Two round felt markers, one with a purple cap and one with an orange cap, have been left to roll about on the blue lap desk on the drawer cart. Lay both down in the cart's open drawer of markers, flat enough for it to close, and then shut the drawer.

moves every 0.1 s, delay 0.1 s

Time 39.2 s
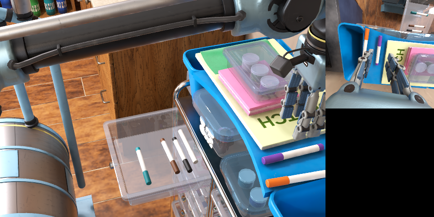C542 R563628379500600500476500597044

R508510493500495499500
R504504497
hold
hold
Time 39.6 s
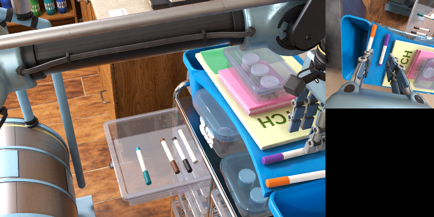C542 R565631377500600501472499596044

hold
hold
hold
R499499503
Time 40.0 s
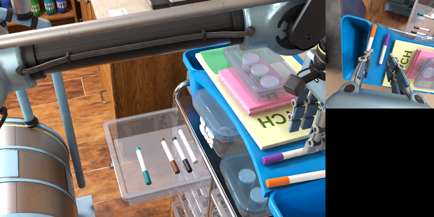C542 R565631377500600500472500596044

hold
hold
hold
R499502502499500500482
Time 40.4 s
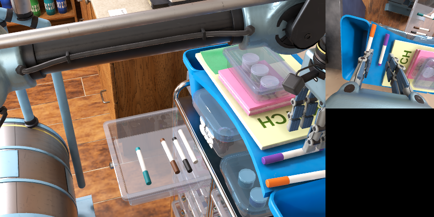C542 R565631377500600500472500596044

R496512506
R492524511
R493529509
R496528506
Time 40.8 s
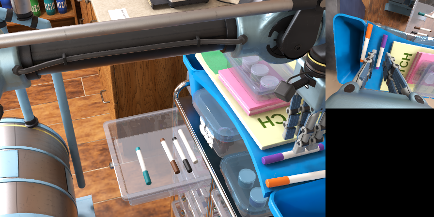C542 R562640380501600500472501596026

R498521503
R499513502
R500506501
hold
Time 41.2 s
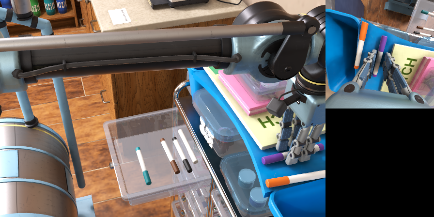C542 R562646381500600500472500596026

hold
R499499501500500501482
hold
hold
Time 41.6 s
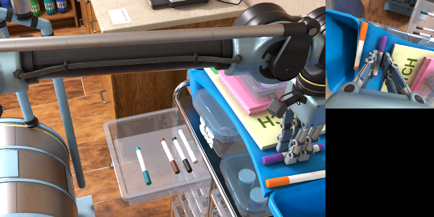C542 R562646381499600500472500596014

R500500502
R500497502
R499485501
R494473501500501500500
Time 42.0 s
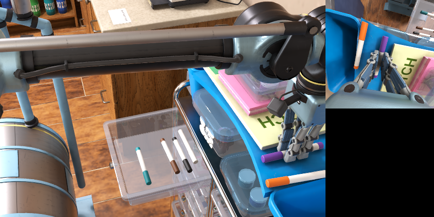C542 R562644381499600500472500596014

R480470503500507499500
R464475505500513499500
R453486505500517500500
R449496505500519501500
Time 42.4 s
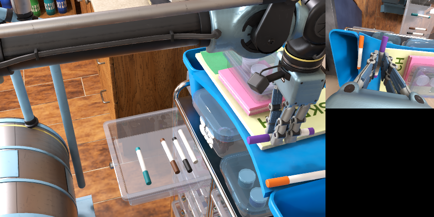C542 R549634382501600500488500599014

R447501506500520501500
R447504508500519500500
R448507510500519500500
R450511515500519501500
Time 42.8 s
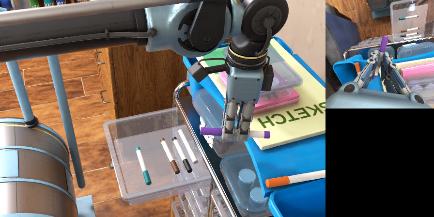C542 R526636385501600500517500599014

R454516520500519501500
R458520524500519501500
R464525529500520501500
R470529532501520501500
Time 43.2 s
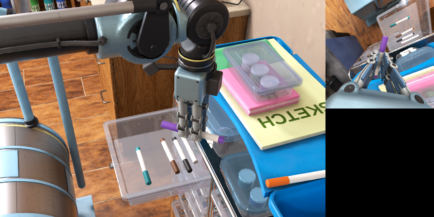C542 R508644394501600499545500590014

R477532535501519501500
R482534537501519501500
R486535538501519501500
R487536538501519500500
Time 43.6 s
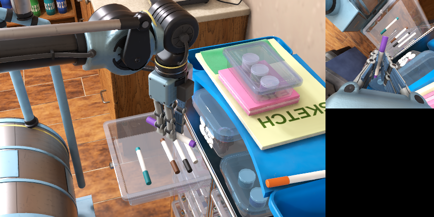C542 R499659409500600499568500573014

R488537537500519500500
R489538536500520501500
R490540534501520501500
R492542531501519500500
